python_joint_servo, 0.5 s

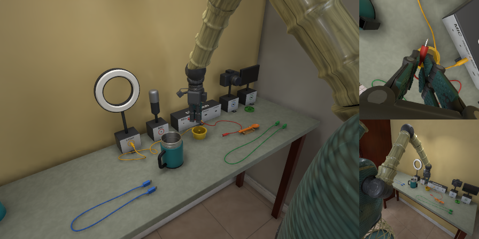R joints 141 -3 -16 107 20 -38 -53, 716 -344 125, 0 0 -100, 43 -90 0, 11. Torso joints 641. Base. Camera 162 316 624, 61 -61 -51, -72 -69 -4
arm.servo_j([2.467, -0.049, -0.285, 1.860, 0.349, -0.662, -0.920])
arm.gripper.move(0.011)
torso.move(0.641)
base.move(0.000, 0.000, 0.000)

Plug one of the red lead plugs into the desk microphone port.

arm.servo_j([2.384, -0.236, -0.255, 1.787, 0.552, -0.699, -0.366])
arm.gripper.move(0.000)
